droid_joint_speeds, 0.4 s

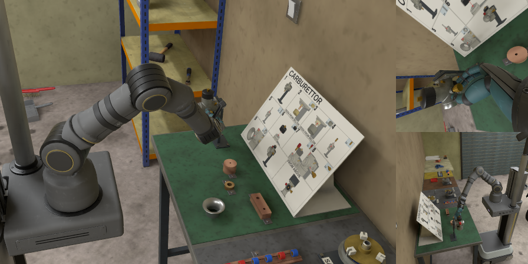R joints 20 43 34 108 90 32 -11, 523 253 159, 0 100 1, 65 1 -76, 26, tips 13 20 104, 20 58 105, 5 59 106. Torso joints 578. Base. Camera 89 -865 903, 27 78 -56, 95 -29 6

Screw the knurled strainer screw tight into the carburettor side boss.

[-0.20, 0.41, -0.28, 0.00, 0.98, 1.15, -2.46, 0.69, 0.000, 0.003, 0.000, 0.000, 0.000, 0.000, 0.000, 0.000, 0.000, 0.001, 0.000, 0.000, 0.000]
